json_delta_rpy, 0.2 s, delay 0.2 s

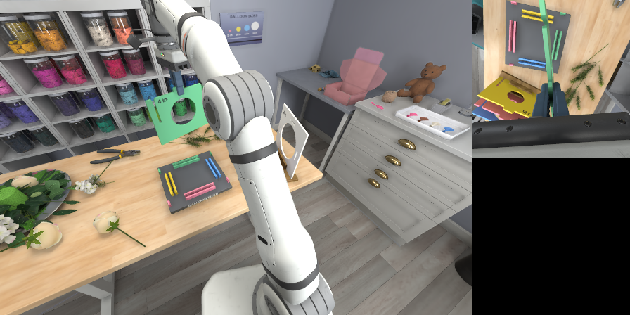R 595 230 345, 0 -1 -100, 82 57 -1, 5. Camera 6 137 580, 72 -12 -69, -16 -99 0

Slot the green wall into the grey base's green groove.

{"arm": {"position": {"x": 0.2, "y": 6.3, "z": -39.3}, "rotation": {"roll": -0.1, "pitch": 0.0, "yaw": -4.7}, "grip": 0.00}}
